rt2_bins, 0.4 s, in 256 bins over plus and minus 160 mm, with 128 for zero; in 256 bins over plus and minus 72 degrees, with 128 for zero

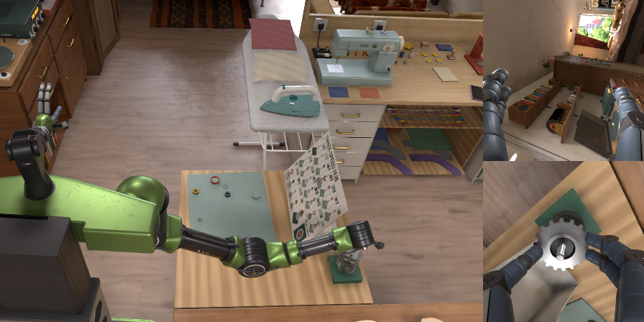R 248 -908 892, 8 -6 -99, -89 45 -10, 52, tips 0 -35 146, 12 34 147, -12 35 147. L 643 220 1176, 95 0 32, 32 0 -95, 126, tips 0 75 145, 12 -74 147, -12 -74 147. Base. Camera -622 -440 2203, 70 -3 -71, 3 -100 7

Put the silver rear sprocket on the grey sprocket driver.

0 130 128 126 130 131 128 180 128 128 128 128 128 128 128 128 128 128 128 128 128 128 128 0 128 128 128 128 128 128 128 128 128 128 128 128
